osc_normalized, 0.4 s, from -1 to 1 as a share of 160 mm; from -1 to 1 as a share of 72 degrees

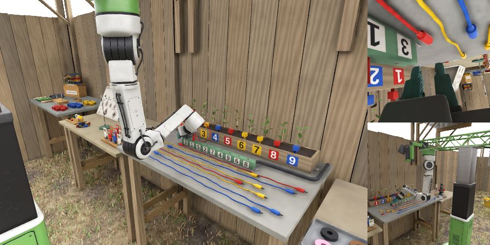R 765 158 66, 27 74 -61, -95 32 -3, 19. Base. Camera -93 -712 538, 68 67 -30, 70 -72 -2

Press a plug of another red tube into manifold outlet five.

[-0.004, 0.000, -0.153, -0.001, -0.001, 0.003, 0.59, 0.000, 0.000, 0.000]
